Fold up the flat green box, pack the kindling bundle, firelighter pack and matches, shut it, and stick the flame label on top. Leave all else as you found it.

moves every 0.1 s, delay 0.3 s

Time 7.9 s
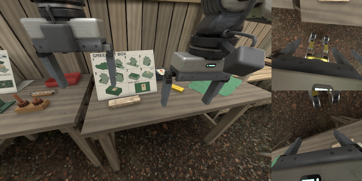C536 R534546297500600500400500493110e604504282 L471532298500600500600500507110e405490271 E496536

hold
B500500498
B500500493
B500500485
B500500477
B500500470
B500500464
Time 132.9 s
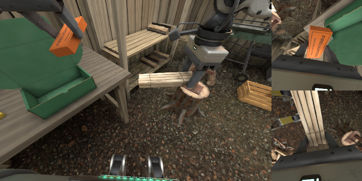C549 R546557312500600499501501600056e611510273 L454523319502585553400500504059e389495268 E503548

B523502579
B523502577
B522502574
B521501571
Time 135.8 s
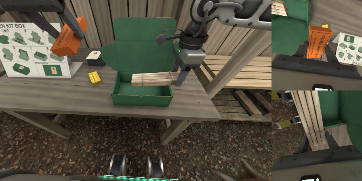C549 R534565323500600499502501600056e598512289 L454523320502585553400500504059e388495266 E503548

R494503505
hold
hold
hold
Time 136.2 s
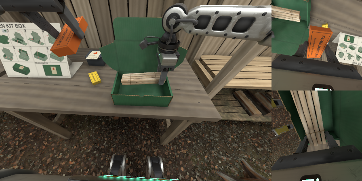C549 R527570329500600500502500600056e590514295 L454523320502585553400500504059e388495266 E503548

R500517500
R500535500
R500541500e498515504
R499537500
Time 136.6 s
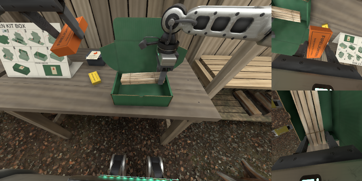C549 R527573329500600500502500600056e590516295 L454523320502585553400500504059e388495266 E503548

R499531500
R500525500
R500518500
R500513500500500500514
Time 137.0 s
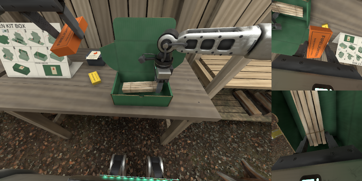C549 R527589329500600500502500600056e590523296 L454523320502585553400500504059e388495266 E503548

R501508499
hold
hold
hold
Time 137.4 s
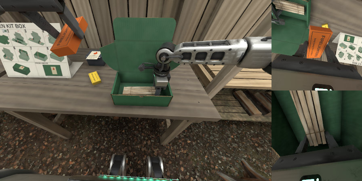C549 R527596329499600500502500600070e590526297 L454523320502585553400500504059e387495266 E503548

hold
hold
hold
R501499500
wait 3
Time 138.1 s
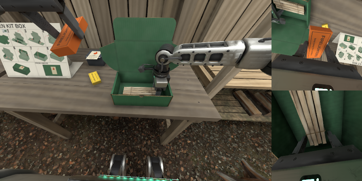C549 R527596329500600500502500600070e590526297 L454523320502585553400500504059e387495266 E503548

R500474500 L516517504497499503500
R501449500 L532534508494499505500
R510443500 L538541510493499506500
R522450499 L537541510492499506500
R539467498 L536540509492499506500e545494534
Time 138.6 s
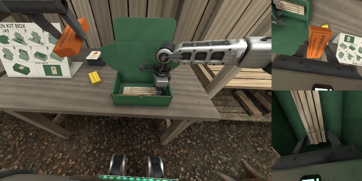C549 R527588329500600500502500600070e591521296 L459529321499587550400497503059e394492273 E503548

R552485498500500500500 L537539509493498505500
R559495497 L537539509493498505500
R560499497e534503468 L537540510493499506500
R560500498 L536540510493499506500
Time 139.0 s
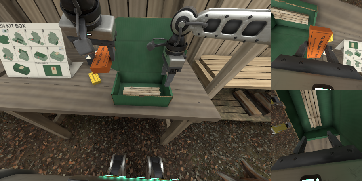C549 R540570329500600500502500600070e602515287 L475547325490591539401488502059e414490289 E503548

R555500498 L534536508494499505500
R534501498 L521522505496499503500
hold
R499499500
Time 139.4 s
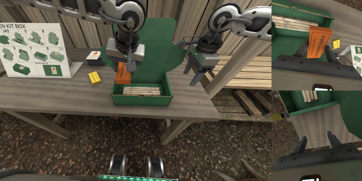C549 R566569328499600500502500600070e616518273 L491565330480594528402479501059e436497301 E503548

L499499500
hold
hold
hold
